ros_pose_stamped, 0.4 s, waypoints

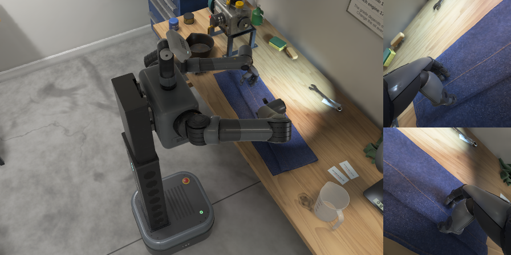R 545 -112 40, -37 2 -93, 93 -7 -37, 51, tips 17 13 123, 27 80 125, 6 80 124, -16 80 121. L 593 251 29, -37 3 -93, -93 6 37, 50, tips 17 -14 123, 27 -80 125, 6 -80 124, -16 -80 121. Base. Camera -267 -997 1577, 23 56 -80, 92 -40 -2
right_pose: {position: {x: 0.5448, y: -0.1120, z: 0.0399}, orientation: {x: -0.719, y: -0.669, z: 0.131, w: 0.136}}
right_gripper: {position: 0.0507}
right_thumb: {thumb_x: 0.0169, thumb_y: 0.0131, thumb_z: 0.1234}
right_index: {index_x: 0.0266, index_y: 0.0802, index_z: 0.1246}
right_middle: {middle_x: 0.0056, middle_y: 0.0802, middle_z: 0.1243}
right_ring: {ring_x: -0.0155, ring_y: 0.0799, ring_z: 0.1209}
left_pose: {position: {x: 0.5934, y: 0.2508, z: 0.0294}, orientation: {x: 0.671, y: -0.717, z: -0.138, w: 0.127}}
left_gripper: {position: 0.0497}
left_thumb: {thumb_x: 0.0168, thumb_y: -0.0135, thumb_z: 0.1234}
left_index: {index_x: 0.0265, index_y: -0.0798, index_z: 0.1250}
left_middle: {middle_x: 0.0056, middle_y: -0.0795, middle_z: 0.1245}
left_ring: {ring_x: -0.0156, ring_y: -0.0803, ring_z: 0.1209}
base: {forward: 0.0000, left: 0.0000, turn_left: 0.000}

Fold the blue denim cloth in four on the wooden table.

right_pose: {position: {x: 0.5458, y: -0.1116, z: 0.0362}, orientation: {x: -0.719, y: -0.669, z: 0.131, w: 0.136}}
right_gripper: {position: 0.0512}
right_thumb: {thumb_x: 0.0168, thumb_y: 0.0132, thumb_z: 0.1234}
right_index: {index_x: 0.0262, index_y: 0.0803, index_z: 0.1245}
right_ring: {ring_x: -0.0153, ring_y: 0.0802, ring_z: 0.1215}
left_pose: {position: {x: 0.5935, y: 0.2507, z: 0.0283}, orientation: {x: 0.671, y: -0.717, z: -0.139, w: 0.128}}
left_gripper: {position: 0.0506}
left_thumb: {thumb_x: 0.0169, thumb_y: -0.0131, thumb_z: 0.1236}
left_index: {index_x: 0.0265, index_y: -0.0818, index_z: 0.1240}
left_middle: {middle_x: 0.0056, middle_y: -0.0797, middle_z: 0.1245}
left_ring: {ring_x: -0.0158, ring_y: -0.0804, ring_z: 0.1209}
